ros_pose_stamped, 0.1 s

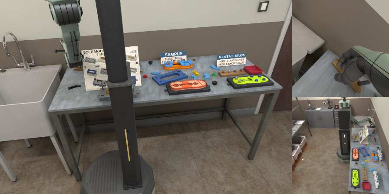R 297 -675 81, -1 1 -100, 4 -100 -1, 26, tips 20 34 149, 31 79 150, 8 79 150, -13 48 80. Base. Camera -174 1000 825, -7 -82 -57, -99 11 -4
pose: {position: {x: 0.2967, y: -0.6746, z: 0.0809}, orientation: {x: -1.000, y: -0.022, z: 0.003, w: 0.003}}
gripper: {position: 0.0261}
thumb: {thumb_x: 0.0197, thumb_y: 0.0336, thumb_z: 0.1490}
index: {index_x: 0.0310, index_y: 0.0788, index_z: 0.1500}
middle: {middle_x: 0.0080, middle_y: 0.0789, middle_z: 0.1496}
ring: {ring_x: -0.0134, ring_y: 0.0481, ring_z: 0.0795}
base: {forward: 0.0000, left: 0.0000, turn_left: 0.000}

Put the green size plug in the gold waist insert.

pose: {position: {x: 0.2785, y: -0.7058, z: 0.0776}, orientation: {x: -0.998, y: 0.056, z: 0.003, w: -0.001}}
gripper: {position: 0.0259}
thumb: {thumb_x: 0.0198, thumb_y: 0.0334, thumb_z: 0.1491}
index: {index_x: 0.0307, index_y: 0.0787, index_z: 0.1505}
middle: {middle_x: 0.0080, middle_y: 0.0787, middle_z: 0.1503}
ring: {ring_x: -0.0134, ring_y: 0.0483, ring_z: 0.0804}
base: {forward: 0.0002, left: 0.0000, turn_left: 0.000}
